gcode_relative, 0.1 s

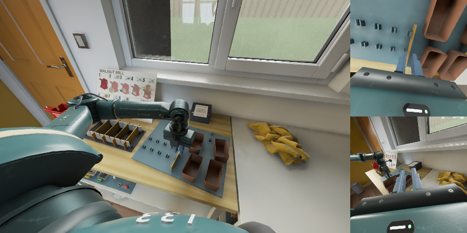R 428 -239 1062, 49 87 0, 87 -49 0, 16. L 392 200 873, 0 -1 -100, 10 -100 1, 14. Base. Head 31 39. Camera 103 44 1325, 67 40 -63, 51 -86 0

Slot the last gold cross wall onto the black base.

T2 G91 G1 X-0.1 Y0.3 Z-7.2
